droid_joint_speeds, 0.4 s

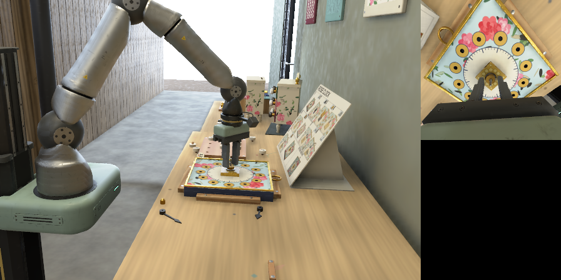R joints -33 25 -15 110 9 46 54, 488 167 67, 0 0 -100, -66 -75 0, 30. Torso joints 475. Base. Camera 519 -937 453, -8 96 -28, 100 9 3

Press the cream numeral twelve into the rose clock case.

[-0.11, -0.17, 0.20, -0.12, -0.23, 0.34, -0.48, 0.73, 0.000, 0.000, 0.000, 0.000]
